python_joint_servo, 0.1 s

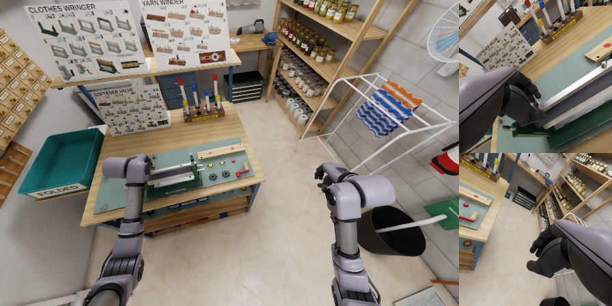R joints 13 21 126 13 -98 17, 490 -356 291, 5 -2 -100, 99 -14 5, 16, tips 15 31 124, 22 63 125, 5 62 125, -11 40 66, -27 38 59. L joints 24 15 92 6 -81 14, 589 391 198, -2 -1 -100, -97 -25 2, 24, tips 14 -27 125, 22 -66 126, 5 -66 125, -11 -41 61, -27 -38 55. Torso joints 649. Base. Head 0 55. Camera 232 0 852, 57 0 -82, 0 -100 0
right.servo_j([0.224, 0.374, 2.200, 0.235, -1.718, 0.302])
right.gripper.move(0.016)
right.move_thumb(0.015, 0.031, 0.124)
right.move_index(0.022, 0.063, 0.125)
right.move_middle(0.005, 0.062, 0.125)
right.move_ring(-0.011, 0.040, 0.066)
right.move_little(-0.027, 0.038, 0.059)
left.servo_j([0.412, 0.265, 1.605, 0.113, -1.410, 0.244])
left.gripper.move(0.024)
left.move_thumb(0.014, -0.027, 0.125)
left.move_index(0.022, -0.066, 0.126)
left.move_middle(0.005, -0.066, 0.125)
left.move_ring(-0.011, -0.041, 0.061)
left.move_little(-0.027, -0.038, 0.055)
torso.move(0.649)
base.move(0.000, 0.000, 0.000)
head.move(0.002, 0.961)

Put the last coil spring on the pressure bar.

right.move_thumb(0.015, 0.031, 0.125)
right.move_index(0.021, 0.062, 0.125)
right.move_middle(0.005, 0.062, 0.126)
left.gripper.move(0.025)
left.move_thumb(0.014, -0.027, 0.124)
left.move_index(0.022, -0.067, 0.125)
left.move_middle(0.005, -0.067, 0.125)
left.move_ring(-0.012, -0.040, 0.064)
left.move_little(-0.027, -0.037, 0.058)
